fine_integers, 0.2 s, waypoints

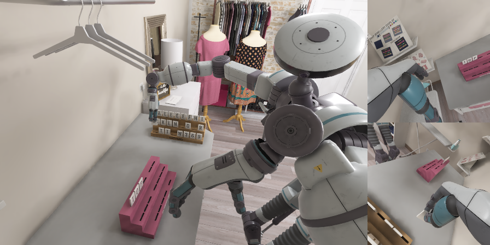R 716 -545 199, 4 -17 -98, -1 99 -17, 1, tips 21 48 153, 30 69 154, 5 70 154. L 458 380 495, -1 -1 -100, -100 1 1, 119, tips 21 14 152, 30 -130 154, 6 -130 154. Base. Camera 529 699 894, -1 -87 -50, -100 -2 5
71618,-54472,19916,-154,30888,-2641,128,2139,4786,15303,2986,6929,15447,536,6978,15444,45819,38023,49513,22074,-22218,-33,11900,2143,1350,15194,2989,-12960,15360,577,-13012,15448,0,0,0

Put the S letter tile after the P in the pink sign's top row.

71093,-47796,21525,-2945,30446,-2904,0,2341,6124,14883,2971,6086,15161,582,6593,15284,45878,38030,49513,22077,-22222,-24,11900,2138,1350,15194,2989,-12959,15360,575,-13011,15448,1,-23,0
